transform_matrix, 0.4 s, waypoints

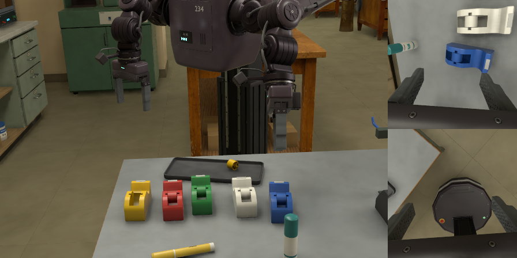R 440 51 149, 0 0 -100, 0 -100 0, 110. L 442 558 151, 34 27 -90, -70 -57 -43, 80. Camera 1232 1105 554, -65 -67 -35, -70 71 -4
right matrix: 1.000 0.000 -0.002 0.440 0.000 -1.000 -0.002 0.051 -0.002 0.002 -1.000 0.149; gripper: 0.110
left matrix: 0.631 -0.699 0.336 0.442 -0.776 -0.569 0.273 0.558 0.000 -0.433 -0.901 0.151; gripper: 0.080

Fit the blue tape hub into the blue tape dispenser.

done
